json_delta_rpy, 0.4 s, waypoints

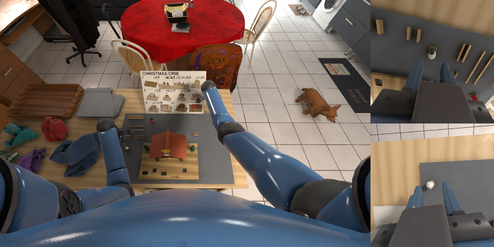R 655 -208 129, 4 -39 -92, -99 -13 0, 41. L 429 363 91, 0 0 -100, 100 2 0, 37. Base. Head 0 60. Camera 98 0 910, 50 0 -87, 0 -100 0

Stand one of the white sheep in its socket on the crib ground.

{"right": {"position": {"x": 7.4, "y": -5.8, "z": 0.5}, "rotation": {"roll": -0.8, "pitch": -0.5, "yaw": -2.7}}, "left": {"position": {"x": -0.4, "y": 0.1, "z": 0.1}}, "base": {"forward": 0.1, "left": 0.0, "turn_left": 0.0}}
